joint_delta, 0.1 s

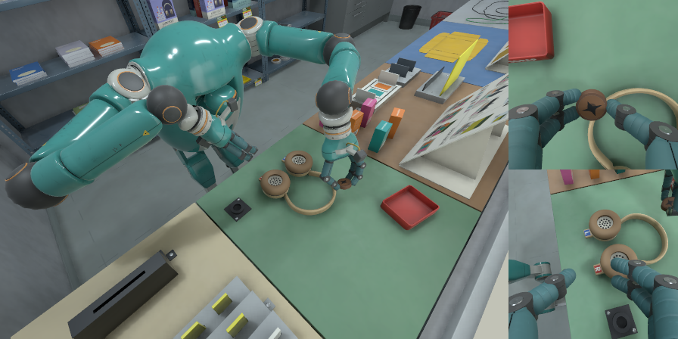R joints 76 77 -30 133 104 -69 85, 397 -97 171, 11 61 -79, 98 -20 -1, 40, tips 0 -29 146, 12 28 146, -12 29 147. L joints 107 40 -68 83 -108 86 -48, 622 44 78, 32 -1 -95, -37 -92 -11, 27, tips 0 22 145, 12 -21 146, -12 -22 146. Torso joints 404. Base. Camera 775 -363 578, -54 41 -74, 68 73 -10

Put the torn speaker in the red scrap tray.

R500500500500500500500501t500500500i500500500m500500500 L480535494528416447574485t500483494i500514496m500514495
